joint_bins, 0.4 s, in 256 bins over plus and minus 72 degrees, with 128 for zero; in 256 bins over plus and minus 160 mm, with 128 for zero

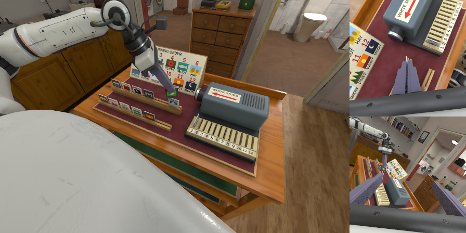R joints 25 33 35 122 -66 93 -45, 379 -229 356, 37 92 -7, 86 -32 41, 128. L joints 68 84 -56 117 -82 73 -12, 445 319 146, 34 -33 -88, -70 -71 -1, 1. Torso joints 279. Base. Head 39 49. Camera 131 49 465, 52 41 -75, 63 -78 0

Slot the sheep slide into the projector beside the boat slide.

128 128 128 128 128 128 128 255 137 116 121 147 102 134 190 0 129 128 128 128 128 128
